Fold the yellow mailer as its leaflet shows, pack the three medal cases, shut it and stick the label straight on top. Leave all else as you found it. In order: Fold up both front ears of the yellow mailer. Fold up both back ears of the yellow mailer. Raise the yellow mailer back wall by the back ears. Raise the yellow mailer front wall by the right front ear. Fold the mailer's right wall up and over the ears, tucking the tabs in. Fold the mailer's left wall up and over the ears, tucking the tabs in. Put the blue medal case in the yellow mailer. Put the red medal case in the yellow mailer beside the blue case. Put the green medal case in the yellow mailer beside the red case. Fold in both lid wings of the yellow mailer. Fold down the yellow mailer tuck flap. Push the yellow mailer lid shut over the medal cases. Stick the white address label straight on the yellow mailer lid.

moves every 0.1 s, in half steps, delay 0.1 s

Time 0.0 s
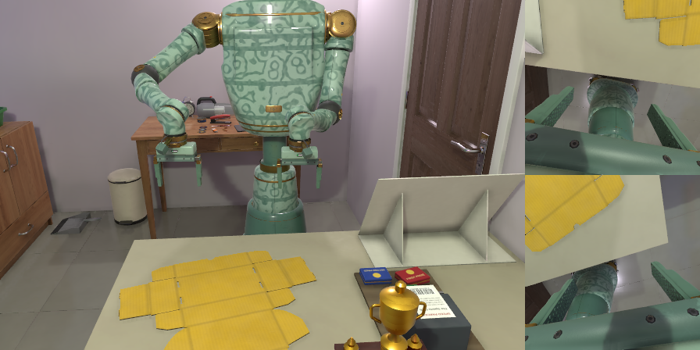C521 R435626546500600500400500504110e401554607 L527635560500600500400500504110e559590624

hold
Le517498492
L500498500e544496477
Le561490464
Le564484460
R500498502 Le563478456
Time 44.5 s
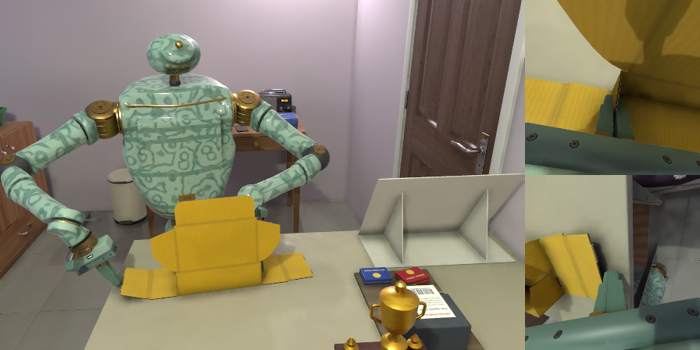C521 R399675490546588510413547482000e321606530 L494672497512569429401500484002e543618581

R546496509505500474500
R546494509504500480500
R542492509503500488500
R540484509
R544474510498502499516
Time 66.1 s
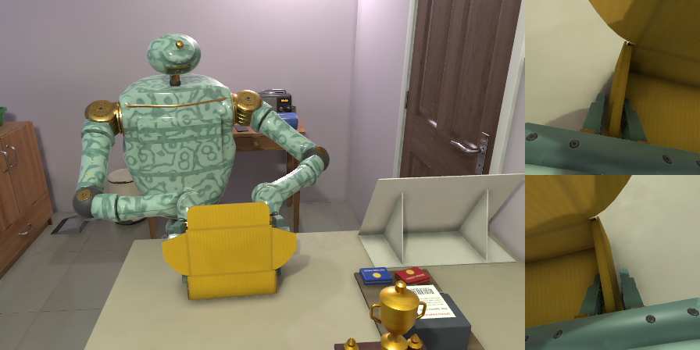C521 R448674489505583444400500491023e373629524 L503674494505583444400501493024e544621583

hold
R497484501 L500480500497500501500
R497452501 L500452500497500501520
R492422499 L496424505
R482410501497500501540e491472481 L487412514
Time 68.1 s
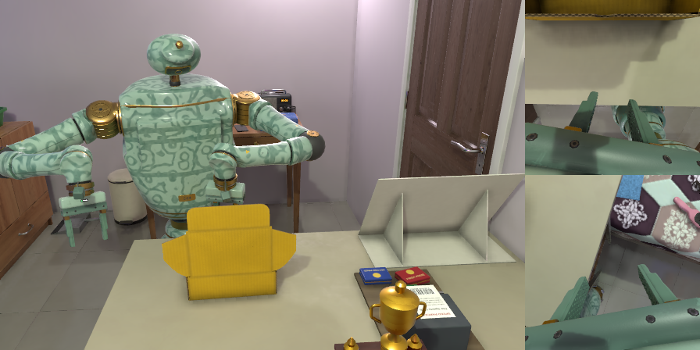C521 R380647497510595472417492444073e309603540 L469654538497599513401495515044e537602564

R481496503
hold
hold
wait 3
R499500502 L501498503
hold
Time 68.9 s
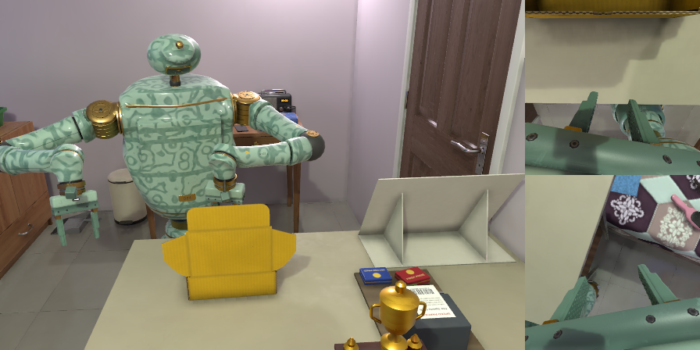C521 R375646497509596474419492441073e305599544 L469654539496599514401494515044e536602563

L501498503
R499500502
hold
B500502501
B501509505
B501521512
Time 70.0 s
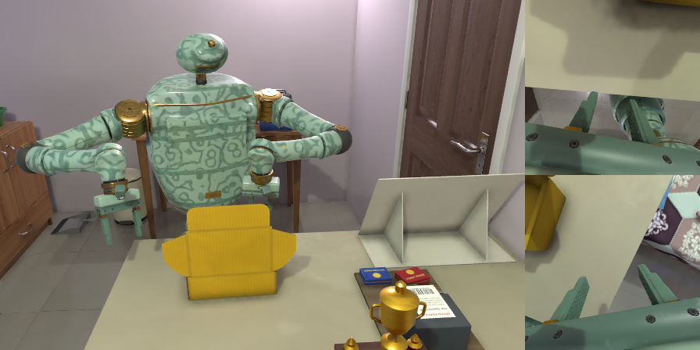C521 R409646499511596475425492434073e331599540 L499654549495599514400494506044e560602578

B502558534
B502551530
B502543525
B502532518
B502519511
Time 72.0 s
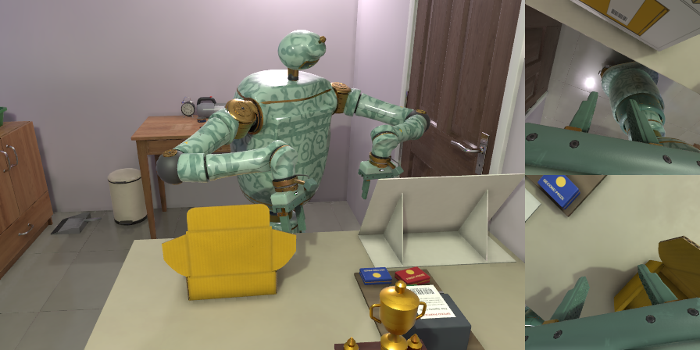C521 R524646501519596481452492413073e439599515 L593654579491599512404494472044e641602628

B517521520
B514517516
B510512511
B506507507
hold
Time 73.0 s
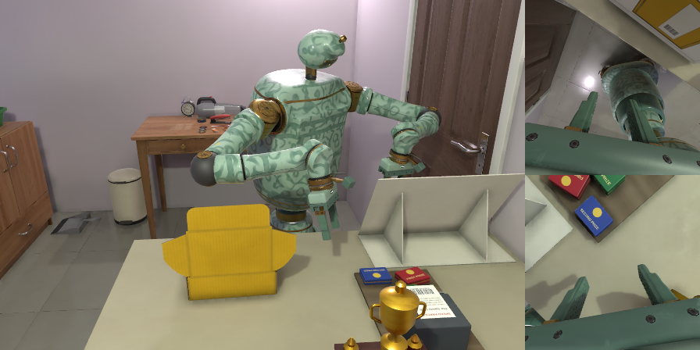C521 R545646503520596482457492410073e462599510 L609654585490599511406494466044e656602638

E476497
E445494
E411490
E384487
E370485
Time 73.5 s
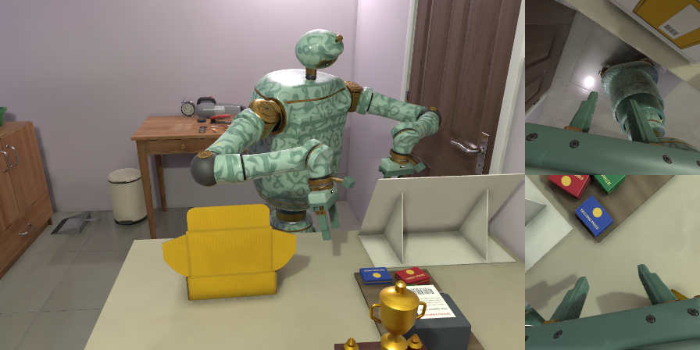C521 R545646503520596482457492410073e462599510 L609654585490599511406494466044e656602638

E370485
E385487
E415490
E451494
hold
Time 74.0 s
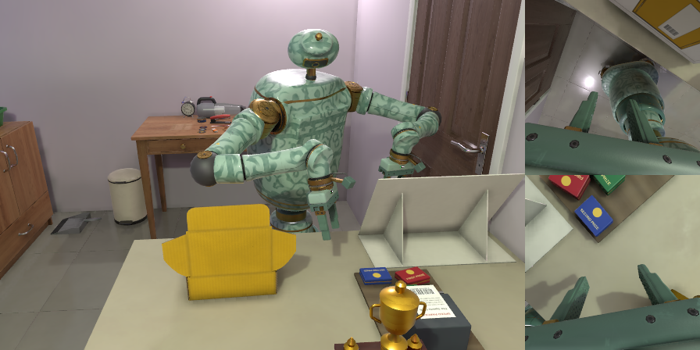C521 R545646503520596482457492410073e462599510 L609654585490599511406494466044e656602638

hold
hold
hold
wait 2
R526502492504488506500
R552504484506476512500
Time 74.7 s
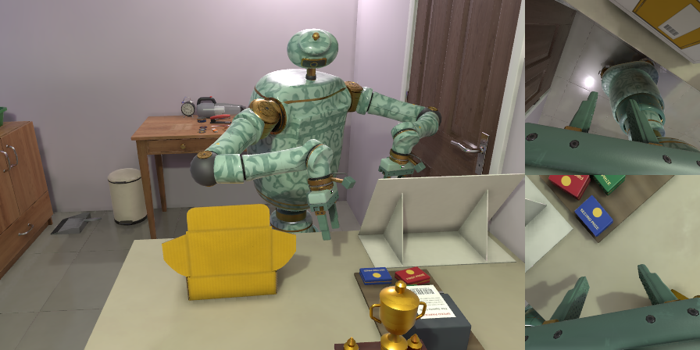C521 R545646503520596482457492410073e462599510 L609654585490599511406494466044e656602638

R566506478508470516500
R568506478508470516500
R566504480508470516500
R564504478508470514500
R564506478508470514500
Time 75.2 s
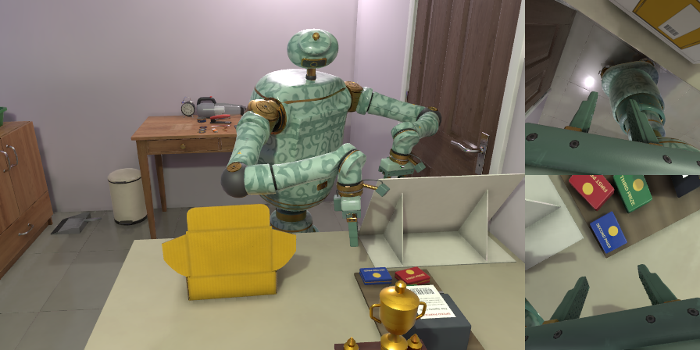C521 R560648498511599492480495402073e485606505 L609654584490599511406494466044e656602638

R560510480506472514500
R542526486504480510500
R522540492500490504500
R508530496
hold
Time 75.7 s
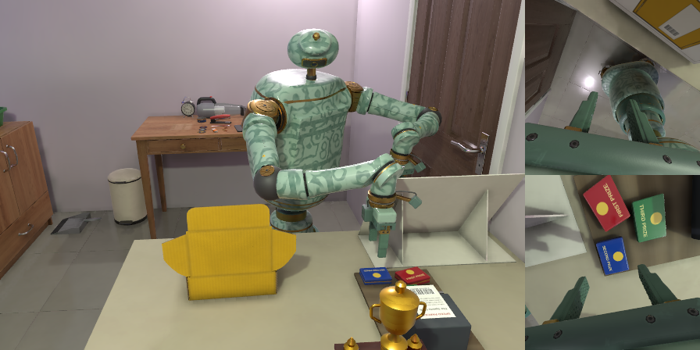C521 R575654493500600500504500400073e504609505 L609654585490599511406494466044e656602638

R498500500500500500500
hold
hold
R500526500
R500554500
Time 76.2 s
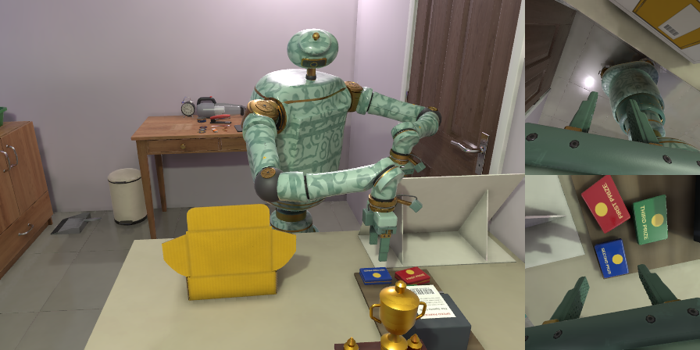C521 R575655492500600500505500400073e504610505 L609654585490599511406494466044e656602638

R500568500500498500500
R500568500
R500558502
R498544502
R498522500e500518510
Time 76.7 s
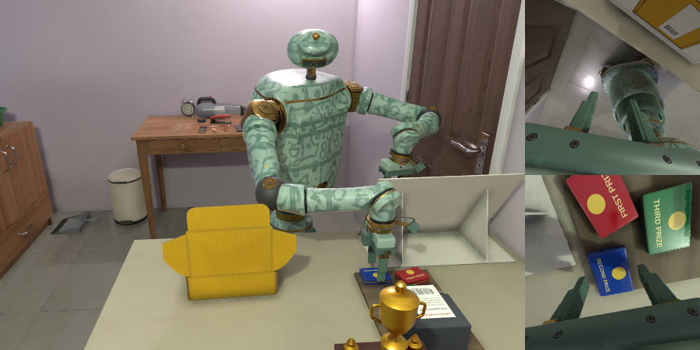C521 R575671492500600500506500400073e505618509 L609654585490599511406494466044e656602638

R500506500
hold
R500498500500500500479
hold
hold
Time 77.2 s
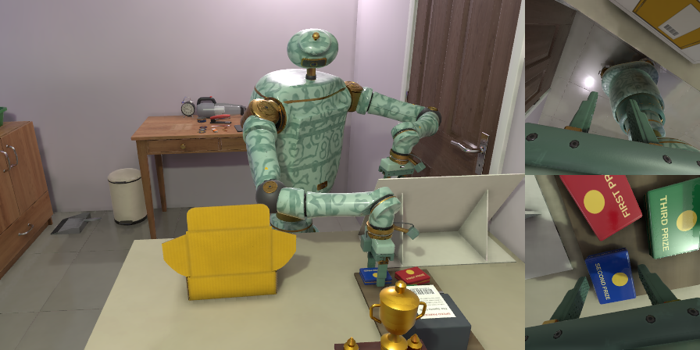C521 R575675492500600500506500400073e505620510 L609654585490599511406494466044e656602638

hold
hold
R500498502498500498495
hold
R498500500500500500500
R498500500
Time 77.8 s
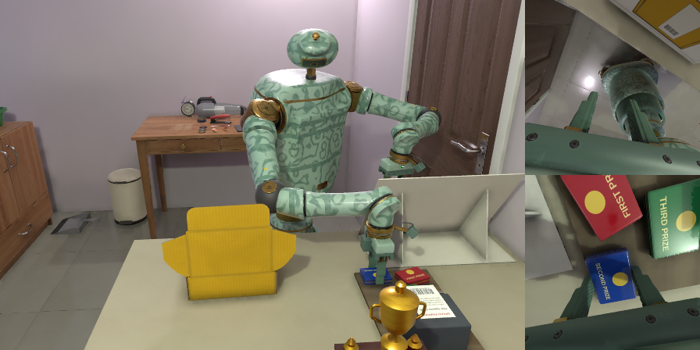C521 R575674492500600500506500400055e505620510 L609654585490599511406494466044e656602638

R500494500
R500466500
R498436500
R498414502
R496404504
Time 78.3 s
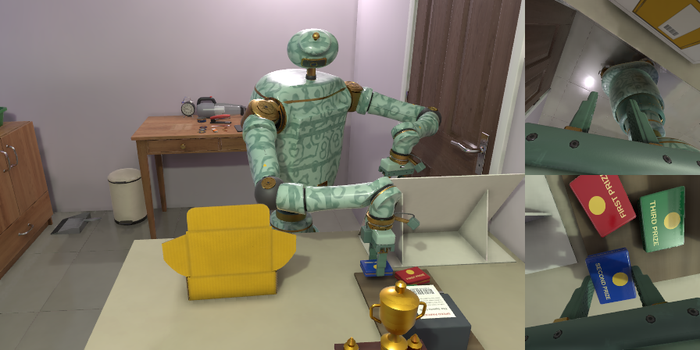C521 R575668492500600500506500400055e504617508 L609654584490599511406494466044e656602638

R474414516
R448436532
R426466544
R412488552502498502500
R408500552
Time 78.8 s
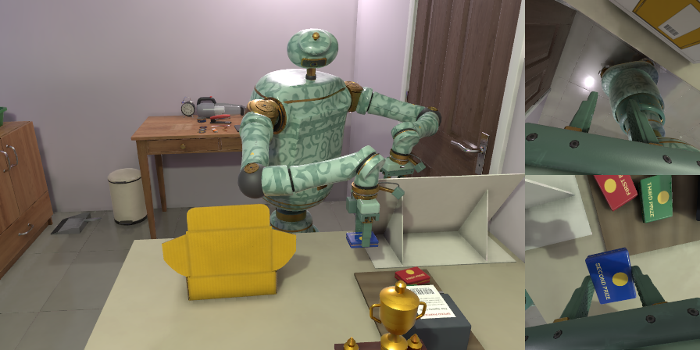C521 R563649499501600499506499400055e494606504 L609654585490599511406494466044e656602638

R404502546
R402500528
R398500508
R396500494502498500500
R394500486
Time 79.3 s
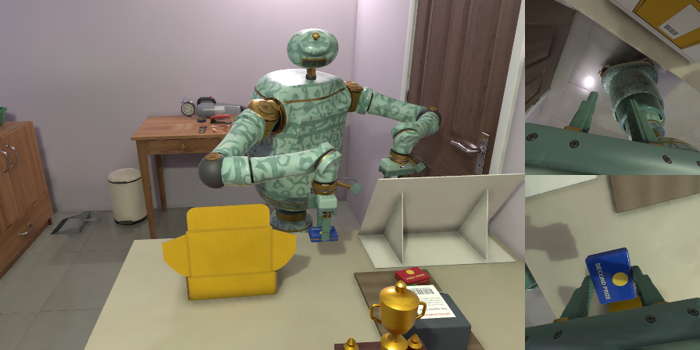C521 R537649506500600500507500400055e468600508 L609654585490599511406494466044e656602638

R396500484
R398500484
R398498482
R398498482
R400500484500498502500
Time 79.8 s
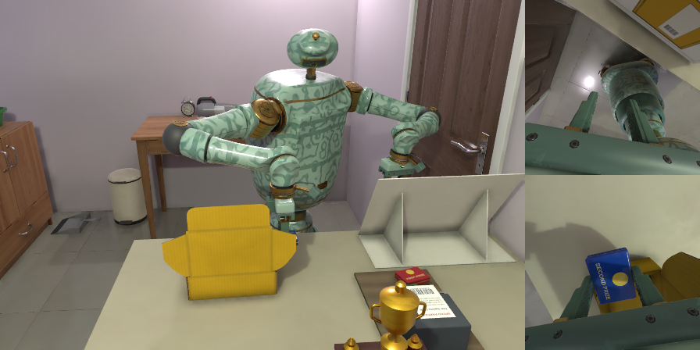C521 R509649502501600500508500400055e443581522 L609654585490599511406494466044e656602638

R408502484
R432520484
R462536486500500500500
R484528492
hold
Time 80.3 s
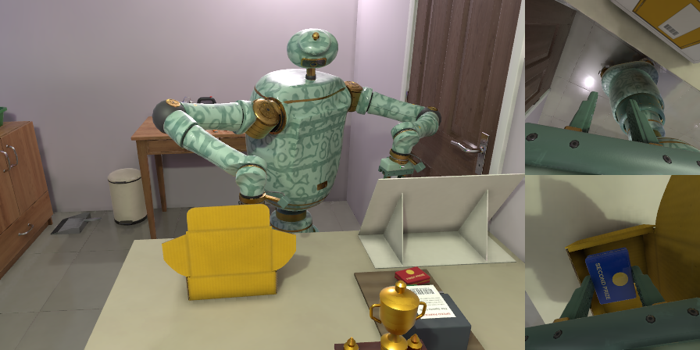C521 R492654497500600500509500400055e436569532 L609654585490599511406494466044e656602638

hold
hold
R500528496
R502560492
R502576494
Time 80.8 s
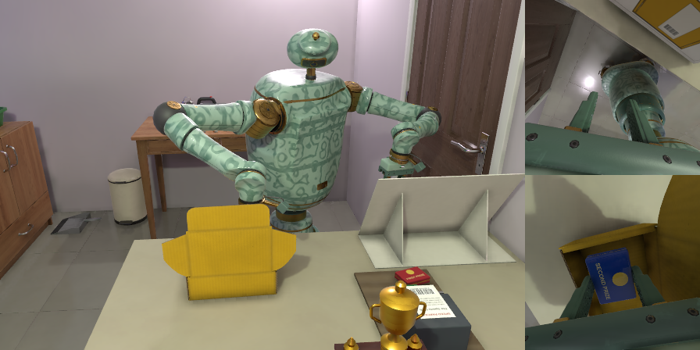C521 R491659497500600500509500400055e436570531 L609654585490599511406494466044e656602638

R500576498
R500562500
R500546502498500500510
R500524502498500500509
R500502502500500500500
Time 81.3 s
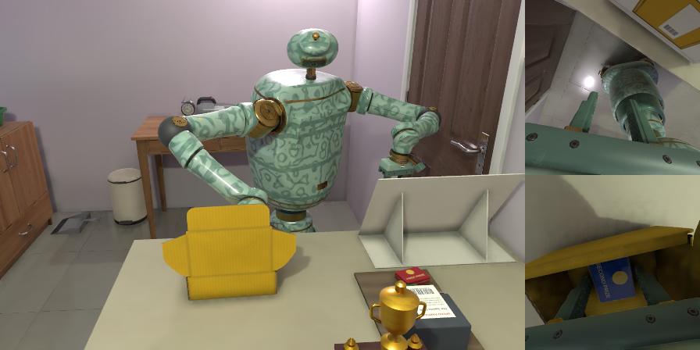C521 R492676496500600500509500400065e440578525 L609654584490599511406494466044e656602638

R500464500
R500430500
R500406502
R504398502500498500528e482464530
R520412506500490500500e492484516
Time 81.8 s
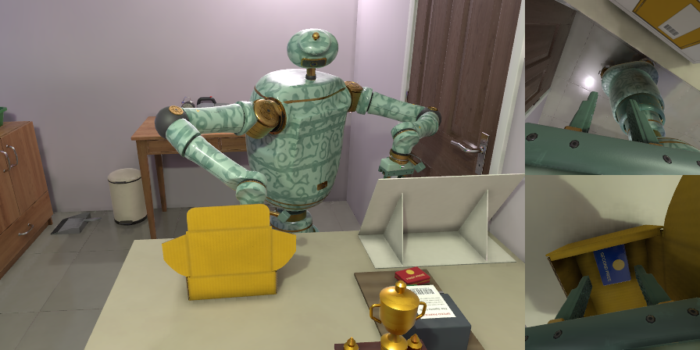C521 R492660496500600500509500400065e437572529 L609654585490599511406494466044e656602638

R542436510502480500500
R562466514502470500500
R574488516502464500500
R578498518502462498500
R580500518502462498500
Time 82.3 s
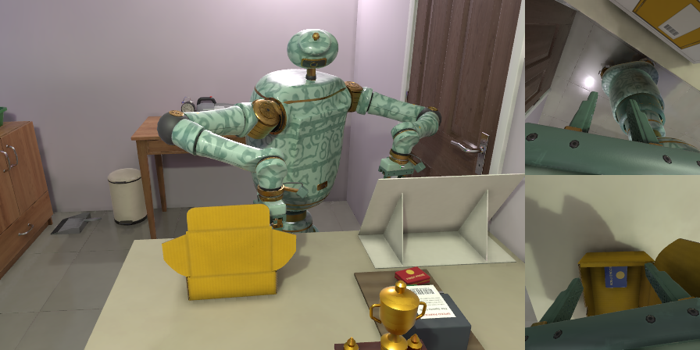C521 R504649499500600500529500404092e439575526 L609654585490599511406494466044e656602638

R580500518500462500500
R580500518500462500500
R578498518500462498500
R578498518500462498500
R580500518502462500500
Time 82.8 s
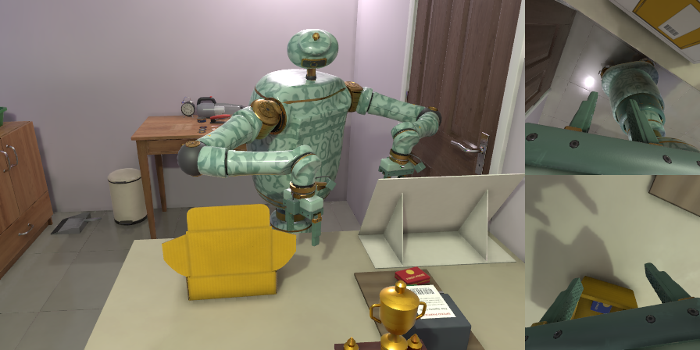C521 R527649504501600502563501423092e454593514 L609654584490599511406494466044e656602638

R580500518502462500500
R578500514500462498500
R576498508500464498500
R576498498500464498500
R578498486500462498500
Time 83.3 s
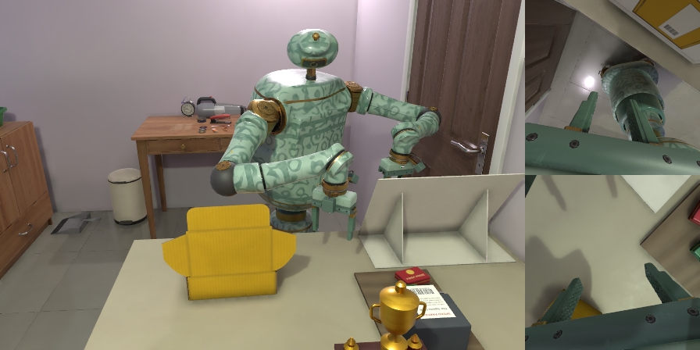C521 R547649507500600503585502447092e475605507 L609654585490599511406494466044e656602638

R576500478500462498500
R574498474500462498500
R576498474500462498500
R576498474500464498500
R576500472500464498500
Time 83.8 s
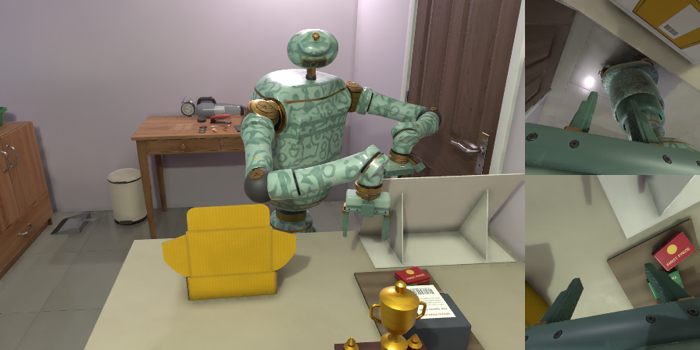C521 R570649501499600504599501483092e498610505 L609654585490599511406494466044e656602638

R574498472500462498500
R576498472500462498500
R574498472500464498500
R574500472498464498500
R570504474498464498500
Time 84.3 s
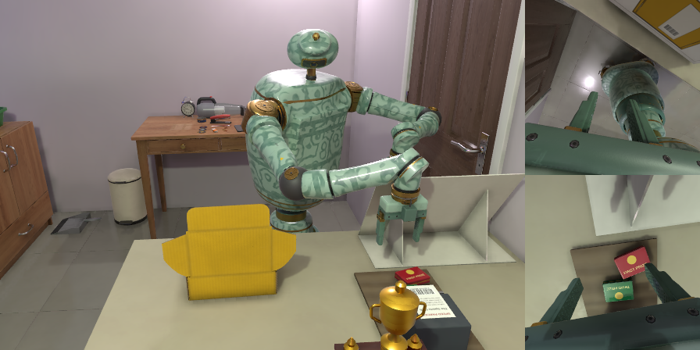C521 R588649494498600506599501515092e521611509 L609654585490599511406494466044e656602638

R550522480500474498500
R528540488498486498500
R510532494
R500512496498500498500
hold
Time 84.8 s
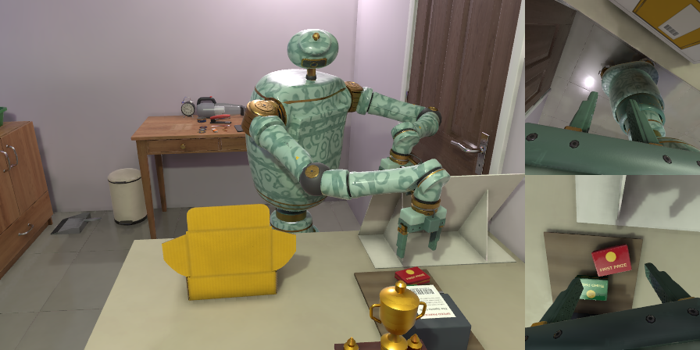C521 R600655490498600505594501535092e536611516 L609654584490599511406494466044e656602638

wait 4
R500498500
hold
hold
R498498500
hold
R500514500
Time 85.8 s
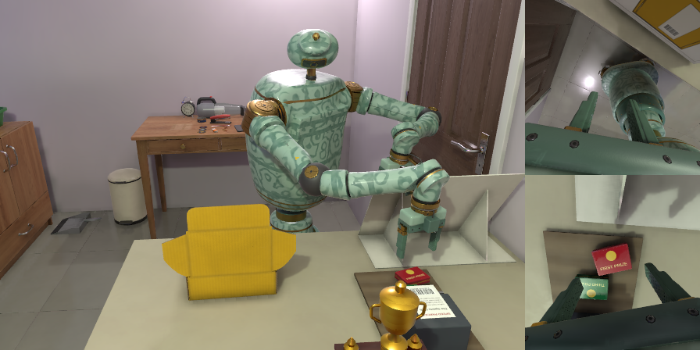C521 R600655490498600505594500534092e535611516 L609654585490599511406494466044e656602638

R500540502
R500560502
R498568502
R500564502
R500552502
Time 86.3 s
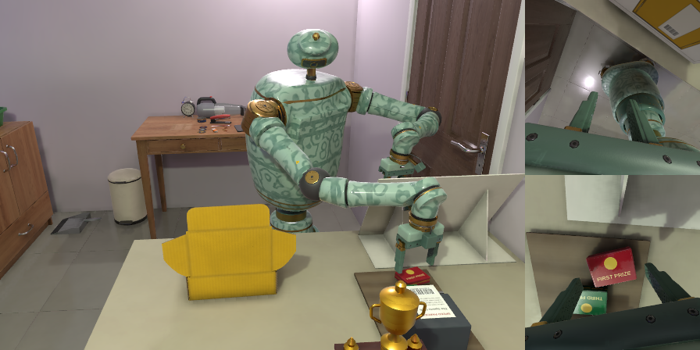C521 R600666490498600505594500534092e536615518 L609654585490599511406494466044e656602638

R500534500
hold
hold
hold
R498500502500500500479
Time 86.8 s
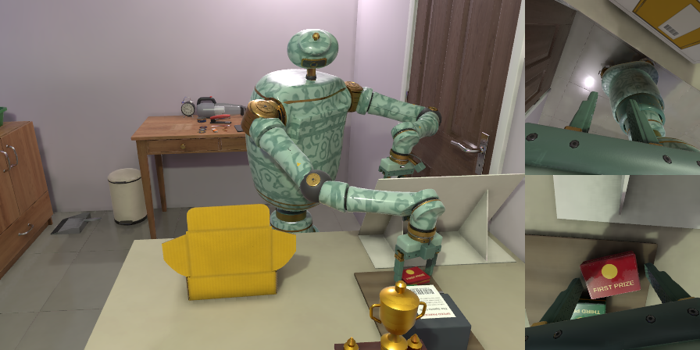C521 R600674490498600505594500535092e536618520 L609654585490599511406494466044e656602638

hold
R500498500
R500498500
hold
R500498500500500500495
hold
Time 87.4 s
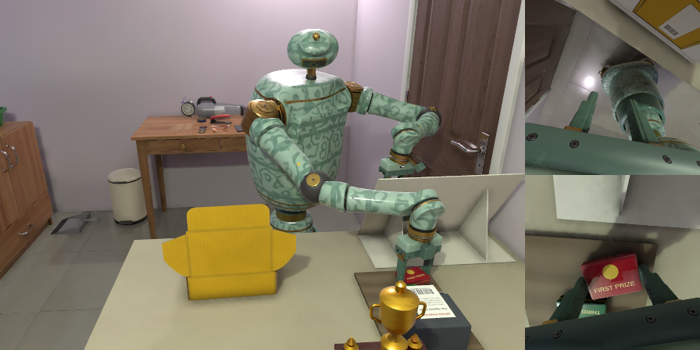C521 R600674490498600505594500535074e536618520 L609654585490599511406494466044e656602638

hold
R498498502
hold
hold
R500464500
R500428500
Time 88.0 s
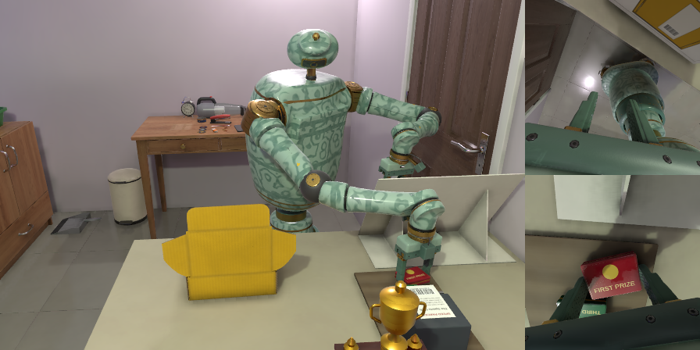C521 R600674490498600505594500535074e536618520 L609654585490599511406494466044e656602638

R498402502
R492398504
R472416510502510500500
R448444518502522500500
R428472526502532500500
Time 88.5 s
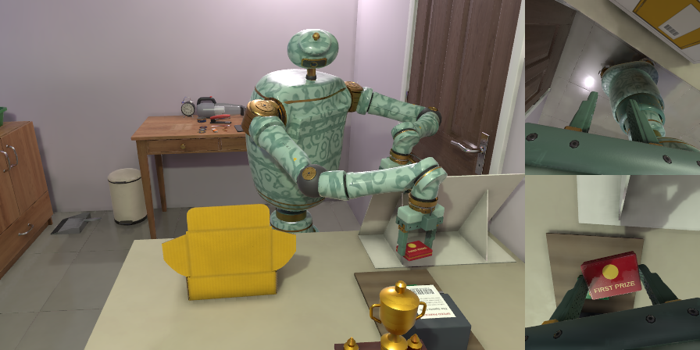C521 R599654491499600504594500534074e532612515 L609654585490599511406494466044e656602638

R416492530502536502500
R410500534502538502500
R408502534502538502500
R410500534502538502500
R410500534504538502500
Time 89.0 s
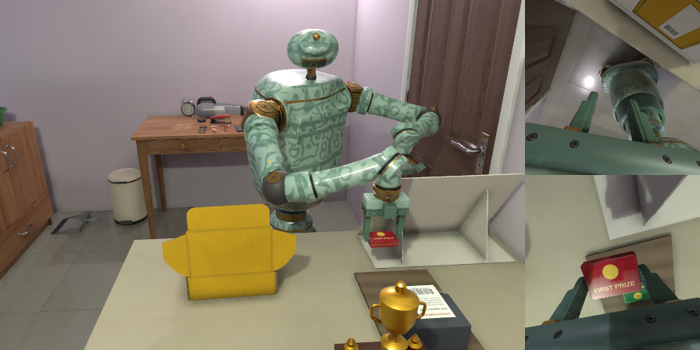C521 R579649498501600504600499504074e507612507 L609654584490599511406494466044e656602638

R410500532504538500500e404490498
R410500532502538500500e404488506
R410500528502538502500e404480510
R410500520502540502500
R410502508502540500500
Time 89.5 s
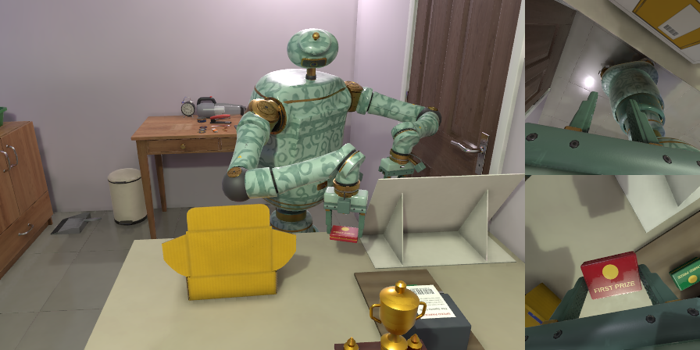C521 R553649506502600504594499466074e480609506 L609654584490599511406494466044e656602638

R408500496502538500500
R406498490502538502500
R406498488500538502500
R408500486500538500500
R408500486500538500500
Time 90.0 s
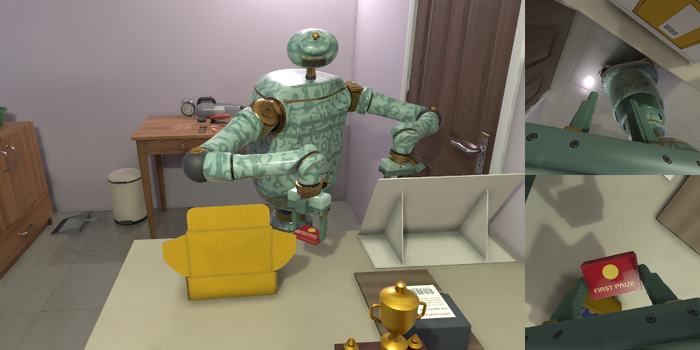C521 R528649506504600504576500435074e454595514 L609654584490599511406494466044e656602638

R408498486500538500500
R408498486500538500500
R408498486502538500500
R408498486500538500500
R410498486500538500500e474442556
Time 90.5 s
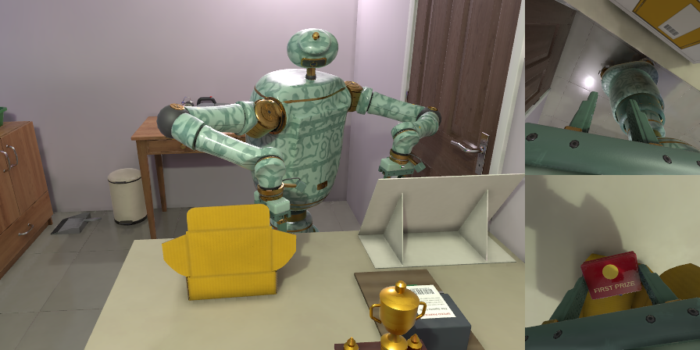C521 R503649502505600502548500412074e439569528 L609654585490599511406494466044e656602638

R408498488500536500500
R408500486500536500500
R414504486500536502500
R438520488500526502500
R464534488500514500500
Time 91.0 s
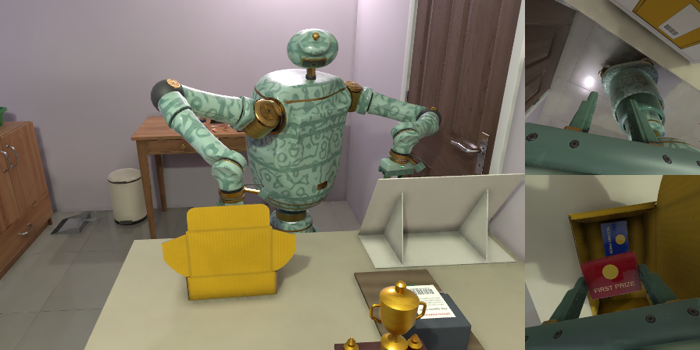C521 R479649498506600500515500401074e433556542 L609654585490599511406494466044e656602638

R484528492500506500500
R494510498
hold
hold
hold
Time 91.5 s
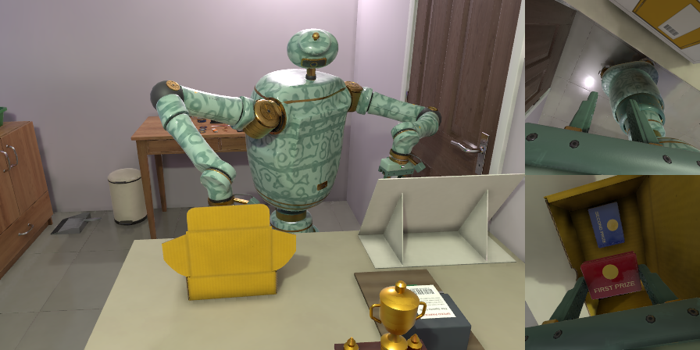C521 R474655496506600500509500400074e433557541 L609654585490599511406494466044e656602638

hold
R502498502
hold
hold
R500500500
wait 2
R500528496
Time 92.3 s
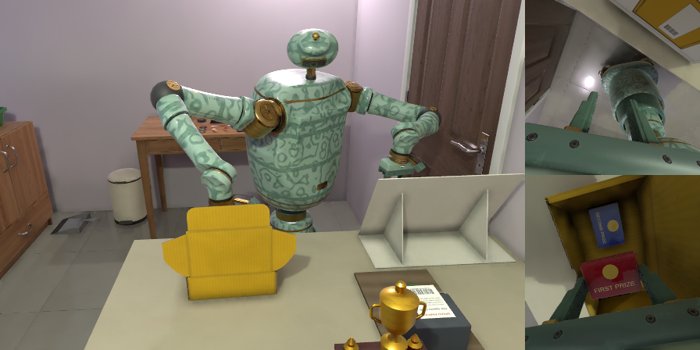C521 R474655496506600500509500400074e433557541 L609654585490599511406494466044e656602638

R502560492
R502576494
R500574496
R498562500
R500546502500502500510
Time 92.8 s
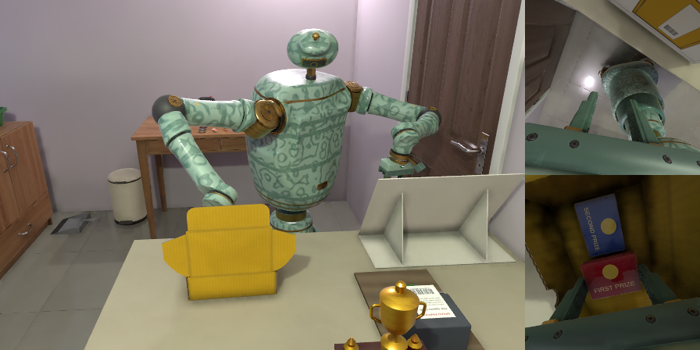C521 R474671495506600501509500400074e435565534 L609654584490599511406494466044e656602638

R500524502500502500509
R500508502
hold
R500492500
R500466500
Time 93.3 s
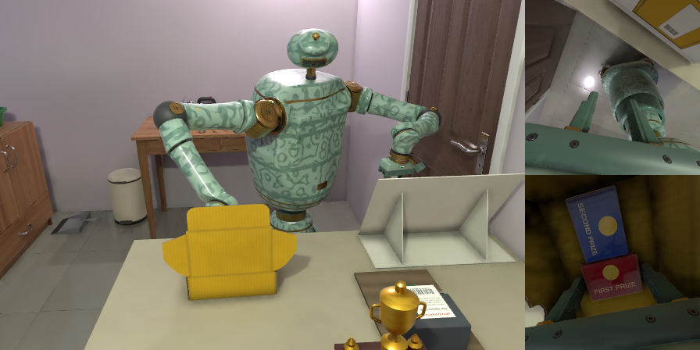C521 R475676495506600500508500400083e436569531 L609654585490599511406494466044e656602638

R500434500e486468530
R498410502
R502402502500498500509
R522414506500492500500
R546432510500484500500
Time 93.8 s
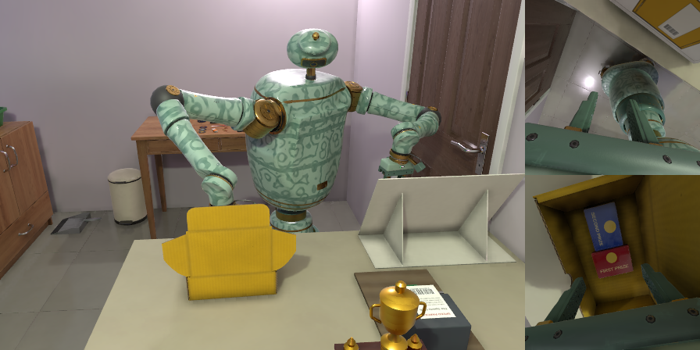C521 R475656495505600500509499400083e434560539 L609654585490599511406494466044e656602638

R570460514500474502500
R590486518500468502500
R602500520500464502500
R602500518498464500500
R602500520498464500500
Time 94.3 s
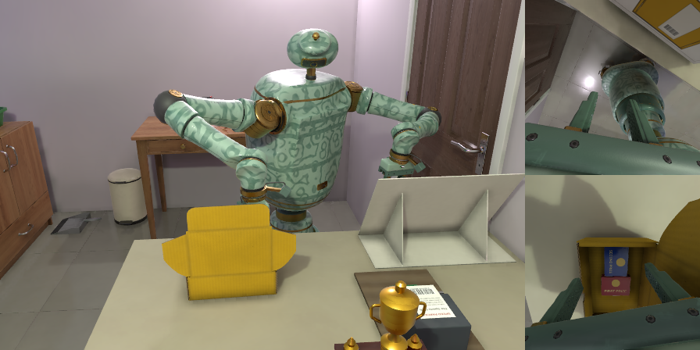C521 R494649498504600500532499405092e437562533 L609654585490599511406494466044e656602638

R600500520498464500500
R600500518498464500500
R600500518498464502500e566626444
R602498518498464502500
R604498518498462502500
